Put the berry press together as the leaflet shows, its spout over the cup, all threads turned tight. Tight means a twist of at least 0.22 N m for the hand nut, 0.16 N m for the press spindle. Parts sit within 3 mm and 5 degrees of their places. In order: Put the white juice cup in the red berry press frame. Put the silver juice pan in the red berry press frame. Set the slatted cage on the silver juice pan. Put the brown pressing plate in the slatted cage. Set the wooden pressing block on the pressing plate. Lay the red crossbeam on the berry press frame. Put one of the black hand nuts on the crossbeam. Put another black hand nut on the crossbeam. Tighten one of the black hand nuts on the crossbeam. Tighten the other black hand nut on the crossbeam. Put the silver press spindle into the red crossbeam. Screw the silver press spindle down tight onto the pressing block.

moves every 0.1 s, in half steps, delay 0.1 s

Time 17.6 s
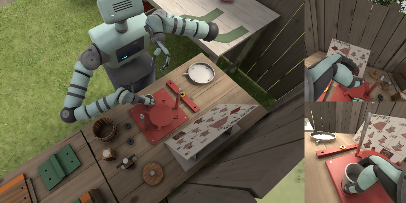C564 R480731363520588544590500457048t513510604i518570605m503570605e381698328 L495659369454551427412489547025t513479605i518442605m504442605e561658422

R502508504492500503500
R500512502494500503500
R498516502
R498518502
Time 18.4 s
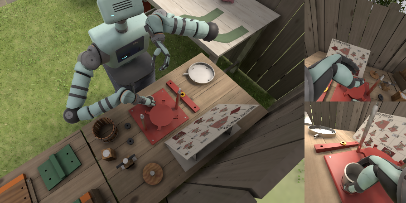C564 R481737363519590539590499457048t514510604i518570605m504570605e382701329 L494659369454551427412489547025t513479605i518442605m504442605e561658422

Rt500521496
L502500502500496504500
L512506501506488513500
L528514499509478527500
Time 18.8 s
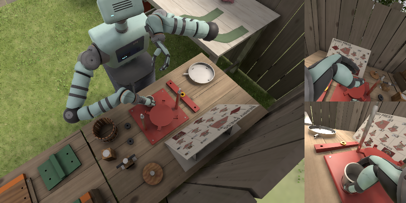C564 R481737363519590539590499457047t514510604i518570605m504570605e382701329 L496660369455551426411484543025t513479605i518442605m504442605e562657423

L544522499513464543500e517508528
L559530501517448556500e523504538
L573538506518432566500e523502546
L584542514519418574500e525496557
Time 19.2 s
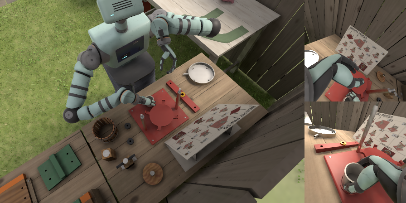C564 R481737363519590539590499457047t514510604i518570605m504570605e382701329 L509667369466543416417444505025t513479605i518442605m504442605e567658431

L594546525519402580500e528496567
L597550541519388580500e522494570
L595550555517376579500e517490575
L586546566517366575500e515490577
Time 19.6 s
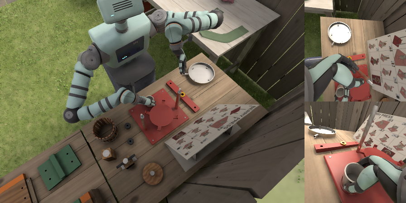C564 R481737363519590539590499457047t514510604i518569605m504570605e382701329 L529677375506546411473415455025t513479605i518442605m504442605e571657443

Rt499521496 L573540576518364570500e509488575
L560534580520364564500e505492576
L543524575521368556500e500492564
L528516569520378548500e497494559
